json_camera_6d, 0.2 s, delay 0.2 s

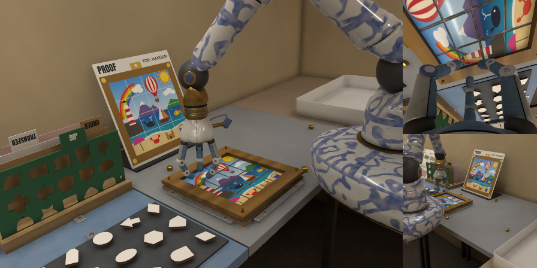R -3 98 920, 6 95 32, -1 32 -95, 36, tips 0 -27 146, 22 13 147, -22 13 147. Base. Camera 1321, -6 -93 -37
{"arm": {"position": [-0.003, 0.098, 0.920], "rotation": [0.998, -0.055, -0.031, -0.012, 0.321, -0.947], "gripper": 0.036, "thumb": [0.000, -0.027, 0.146], "index": [0.022, 0.013, 0.147], "middle": [-0.022, 0.013, 0.147]}, "base": [0.000, 0.000, 0.000]}

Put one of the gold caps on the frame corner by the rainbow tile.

{"arm": {"position": [-0.069, 0.067, 1.012], "rotation": [0.999, -0.039, -0.035, -0.019, 0.358, -0.934], "gripper": 0.022, "thumb": [0.000, -0.025, 0.145], "index": [0.019, 0.010, 0.146], "middle": [-0.019, 0.011, 0.145]}, "base": [0.000, 0.000, 0.000]}
